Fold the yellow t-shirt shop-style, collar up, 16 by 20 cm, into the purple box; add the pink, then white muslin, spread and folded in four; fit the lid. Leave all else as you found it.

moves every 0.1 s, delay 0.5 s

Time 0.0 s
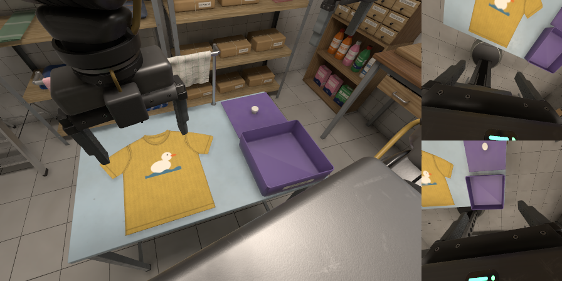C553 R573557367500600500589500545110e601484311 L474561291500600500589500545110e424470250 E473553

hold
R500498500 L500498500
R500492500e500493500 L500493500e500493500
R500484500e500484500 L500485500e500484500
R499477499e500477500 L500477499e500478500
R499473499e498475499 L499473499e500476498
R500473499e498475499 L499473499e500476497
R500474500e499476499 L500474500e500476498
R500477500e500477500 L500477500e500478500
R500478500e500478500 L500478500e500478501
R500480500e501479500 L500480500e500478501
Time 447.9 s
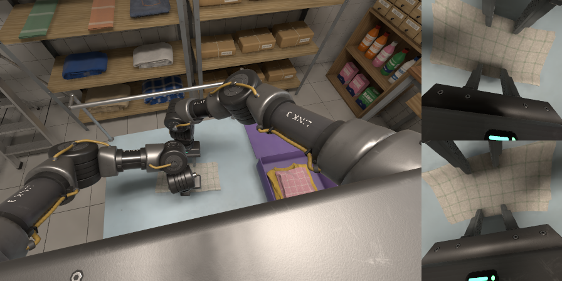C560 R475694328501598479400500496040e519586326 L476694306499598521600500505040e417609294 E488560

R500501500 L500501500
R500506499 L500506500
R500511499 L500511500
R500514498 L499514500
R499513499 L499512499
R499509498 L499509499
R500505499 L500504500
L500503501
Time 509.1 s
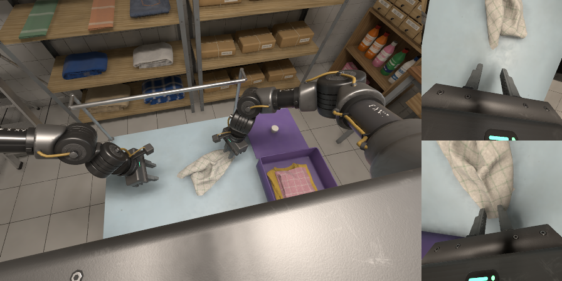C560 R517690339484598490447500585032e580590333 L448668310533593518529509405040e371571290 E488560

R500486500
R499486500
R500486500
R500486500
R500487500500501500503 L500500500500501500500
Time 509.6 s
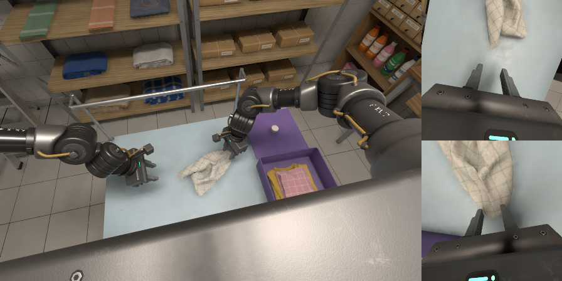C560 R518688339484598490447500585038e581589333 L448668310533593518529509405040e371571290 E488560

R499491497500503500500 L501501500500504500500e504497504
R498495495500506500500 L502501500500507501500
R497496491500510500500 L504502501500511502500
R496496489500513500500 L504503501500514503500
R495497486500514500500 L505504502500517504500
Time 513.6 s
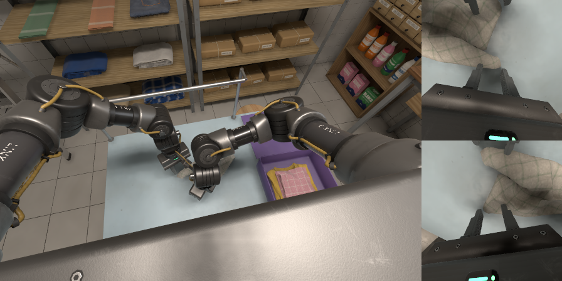C560 R488691303488599510547497588038e549606324 L468691321510599488415502447040e420579312 E488560

hold
L500500500
hold
hold
hold
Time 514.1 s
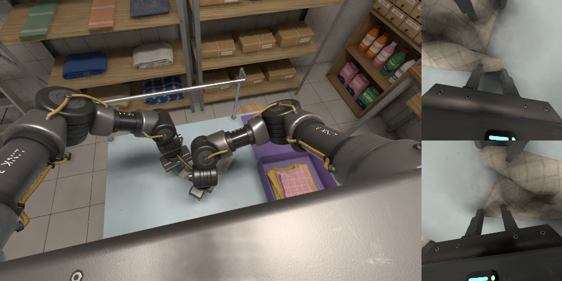C560 R488694303489599509546496589038e548607324 L469694321509599490412503452037e420583310 E488560

R500503500 L500503500
R500508500 L500508500
R500513500 L500513500
R500514500 L501514499
R500511500 L501512499
R500507500 L500507499
L500504500
L500503500
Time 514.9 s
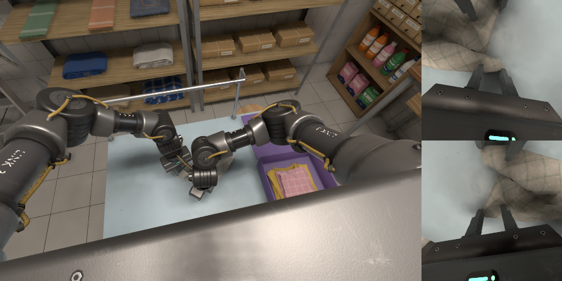C560 R488696303489599509546496589038e548608323 L469696321509599490413503452037e421585310 E488560

R501503500
L500502500
R501502500
hold
hold
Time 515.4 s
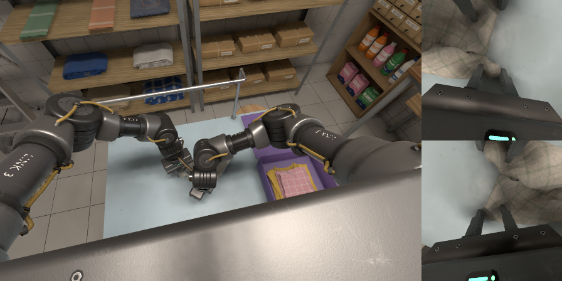C560 R487699304489599509546497589037e549609323 L469699322509599490413503452037e422587310 E488560

hold
L500502500500500499490
L500502500500500499490
L500502500500500499490
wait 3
L500502500500500500490
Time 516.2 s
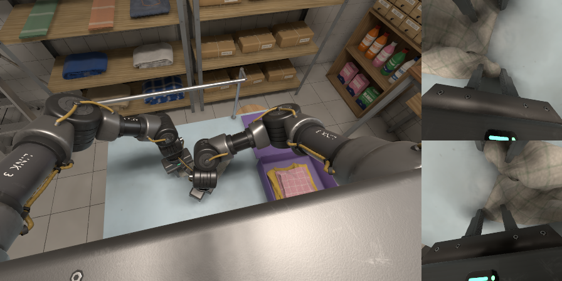C560 R488699303489599509546497589038e549609322 L469699321509599490413503452035e422587309 E488560

L500502500500500500490
L500502500500500500490
hold
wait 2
L500502500499500499491
L500502500499500500491
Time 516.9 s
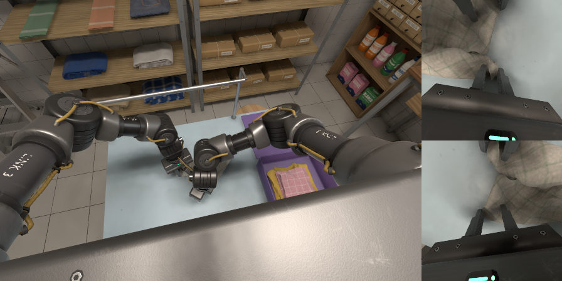C560 R488699303489599509546497589038e549609322 L469699321509599490413503451017e422587309 E488560

L500502500500500500500
L500502500500501500503
L500502499500500500495
L500502499500500500495
L500502499500500500495
hold
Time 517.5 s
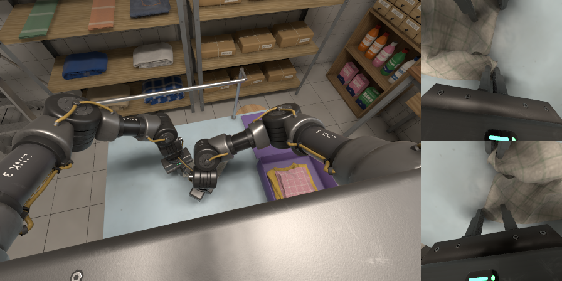C560 R488699303489599509546497589038e549609322 L469699321509599489413503451007e423587309 E488560

hold
hold
hold
hold
hold
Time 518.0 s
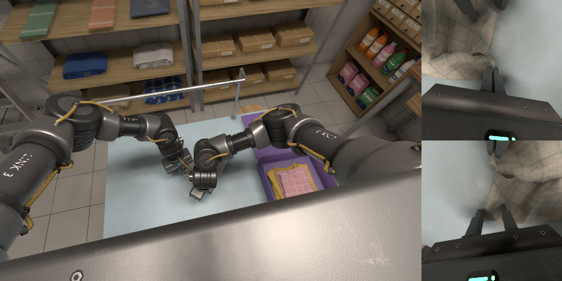C560 R488699303489599509546497589038e549609322 L469699321509599490412503452003e422587309 E488560

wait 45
R501502500501500499490
hold
hold
R500502500500500500500
R500502500500500500490
hold
R501502501
hold
R501502501500500500491
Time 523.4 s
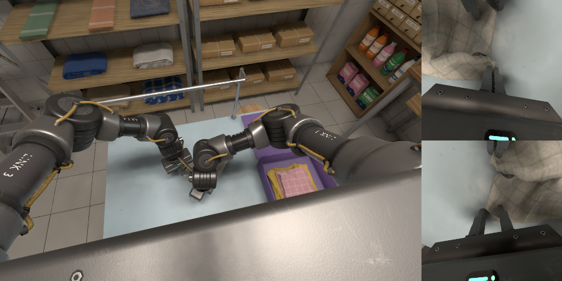C560 R488699303490599510546496589028e548609322 L469699321509599490412503452003e422587309 E488560

hold
hold
hold
R500502500500500500495
hold
hold
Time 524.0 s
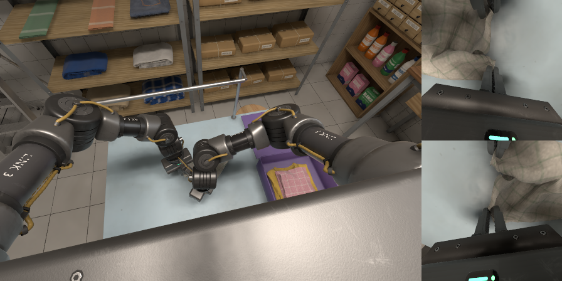C560 R488699303489599510546496589009e549609322 L469699321509599490412503452003e422587309 E488560

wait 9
R501502500
hold
hold
hold
hold
hold
hold
hold
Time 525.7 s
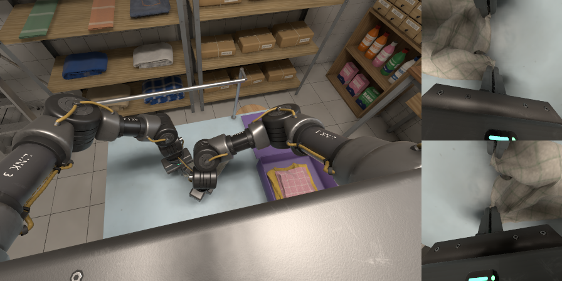C560 R488699303489599510546496589002e549609322 L469699321509599490412503452003e422587309 E488560

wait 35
R500501500 Le497505497
L500501500
R500500500 L500500500e497506497
hold
hold
hold
hold
hold
hold
R500498500 L499498500
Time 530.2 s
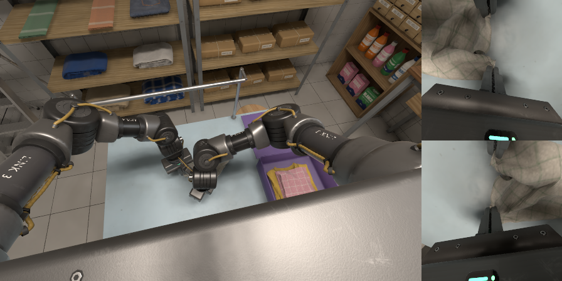C560 R488699303489599510546496589002e549609322 L469699321509599489412503452002e421589308 E488560

R500495500 L500495500
R500492500 L500492500
R500490500 L500490499
R500488500 L499488499
R500488500 L500488500
R500488500 L500488500
R500489500 L501489500
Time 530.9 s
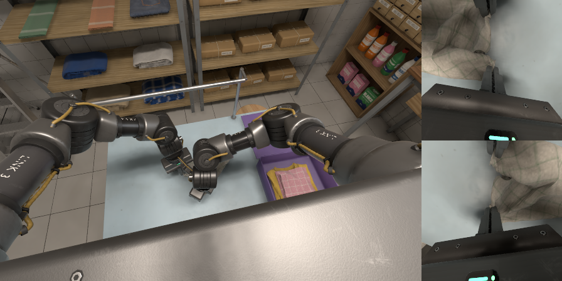C560 R488697303489599510546496589002e549609322 L469697321509599490412503452002e421588308 E488560

R500491500 L500491500
R500494500 L500494500
R500497500
L500499500
hold
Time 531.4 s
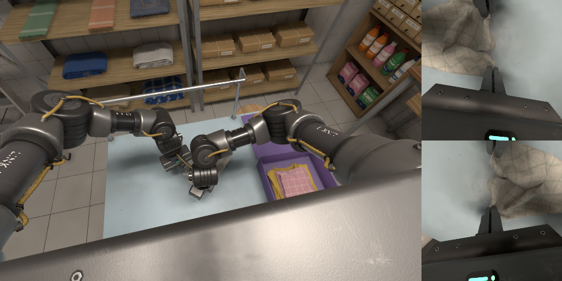C560 R488691303489599510546496589002e548606324 L469692321509599490412503452002e418584310 E488560

hold
R501497500501498500500 L498496500499498499500
R502493500501495501500 L497492500499496498500
R502488501501492503500 L495488501498493497500
R503484502502490504500 L494485500497491496500
R504483503502489504500 L493483501497489496500
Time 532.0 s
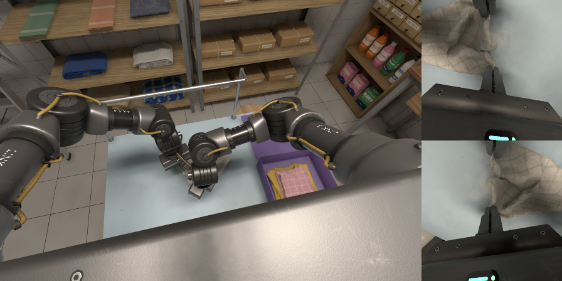C560 R488690303489599510546496589002e548605325 L469690321509599489412503452002e418583310 E488560

R505482503502489504500 L493482500497489495500
R504482503502489505500 L492482501497490495500
R504482503502489505500e517487509 L492481501497490495500
R504481504502489505500 L493480501497489495500
R504481505502490505500 L492481501497490495500
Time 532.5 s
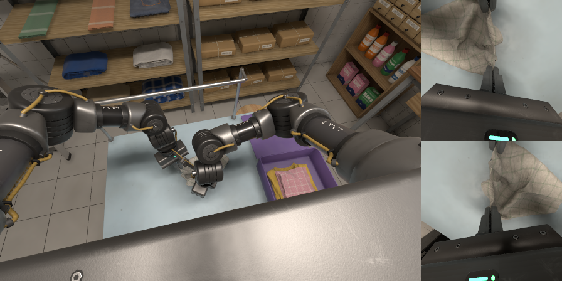C560 R489683304483598511533496594002e552602328 L466684321516598488420506441002e409580309 E488560

R505481506502490505500 L492481502497490495500
R505481506502491505500 L492480501497490495500
R505481506501491505500 L492480501498490495500
R504480507501492506500 L492481502498491495500e479491491
R505481509502492506500 L493482502498492494500e480491491
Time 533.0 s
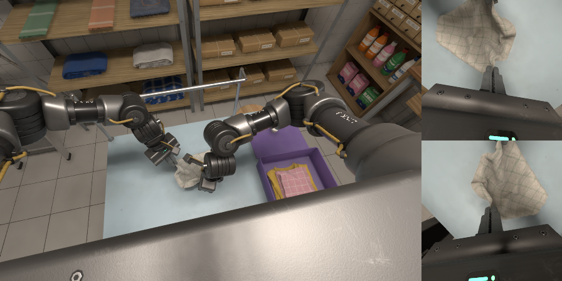C560 R491674306473596510515494599002e562596332 L462674322527595487432509427002e397576306 E488560

R505482510502493506500 L493482502498492494500
R505483511502493506500 L493483501498492494500
R504483512502494506500 L493482502498492495500
R504483512502494505500 L493483502498493495500
R504483513501494505500 L494483502498493495500
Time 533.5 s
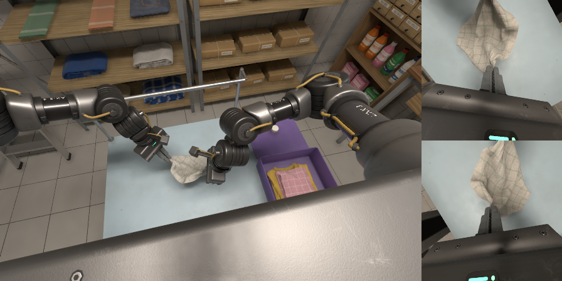C560 R494664310463592508501492600002e574591334 L458664323537592488446511416002e386572301 E488560

R503483514501494505500 L494484502499494495500
R503484514501495505500 L494484503499494495500
R502484514501495505500 L494484503499494495500
R501484513500495505500 L494484503498494496500
R500483513500494504500 L494483503499495496500
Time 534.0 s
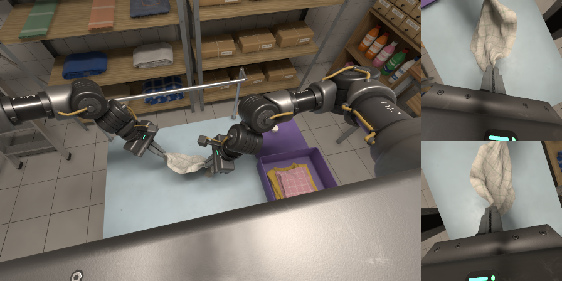C560 R496655316453588506491488599002e587586333 L455656324547588491459512410002e377570296 E488560

R499483513500494504500 L495483504499495496500
R499483513500495504500 L495484505499495496500
R498484513499495503500e506485503 L495484506499495497500
R498484514499495503500 L495484507499496497500
R498485514499496502500 L495484507499497497500
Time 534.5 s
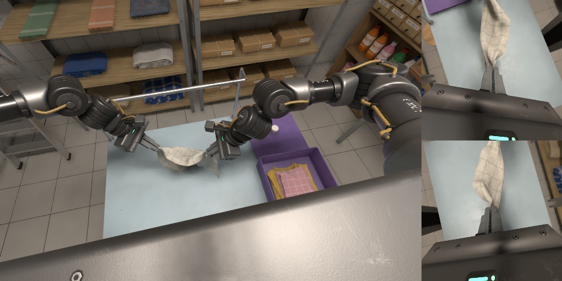C560 R497647322446584502482486597002e595581332 L452647326554584494469513406002e370568291 E488560

R498488511499497502500 L496488506499498498500
R498491507 L498492504500498499500
R499496503500499501500 L499496502
hold
hold
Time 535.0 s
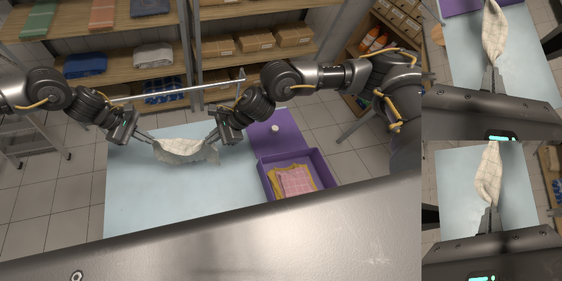C560 R496639329442581497475486596002e598575333 L449639329559580497478513403002e366565288 E488560

hold
hold
hold
hold
hold
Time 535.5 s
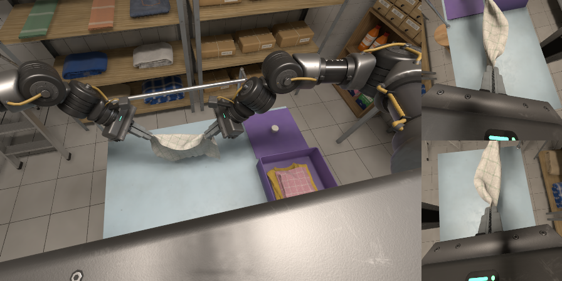C560 R496637331440580495473486595002e598574333 L449637330560580498479514403002e366564287 E488560

hold
hold
hold
hold
hold
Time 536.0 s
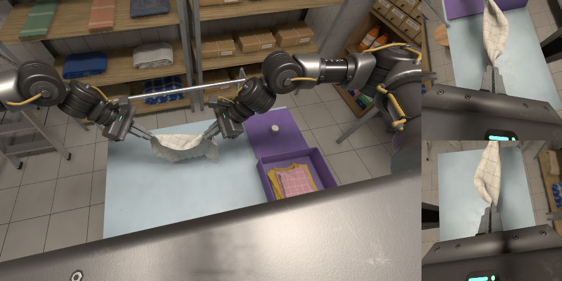C560 R496637331441580495473486595002e598574333 L449637330560580498479514403002e366564287 E488560

hold
hold
hold
hold
hold
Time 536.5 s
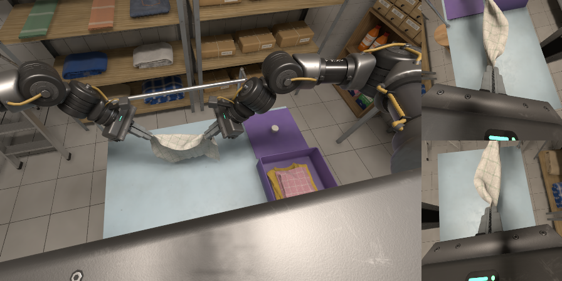C560 R496637331441580495473486595002e598574333 L449637330560580498479514403002e366564287 E488560

hold
hold
R503499503 L497500502
R506500505 L494501505
R507504506501500499500 L493505506501500500500
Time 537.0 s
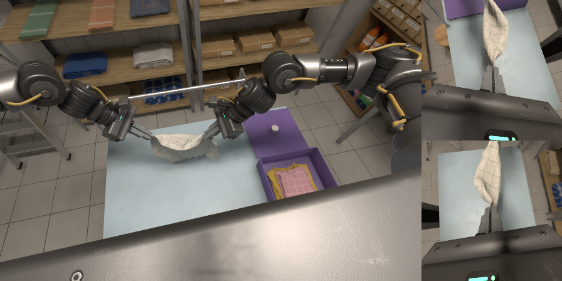C560 R496637331441580495473486595002e598574333 L449637330560580498479514403002e366564287 E488560

R506510504502500499500 L494509504502500501500
R504515501503500499500 L496514500503500501500
R502517497504500499500 L498516496504500501500e498505497
R501516491503499499500 L500517490503500501500e497506495
R501514486502499499500 L500514487502500501500e496507494
R501512484 L501512484502501501500
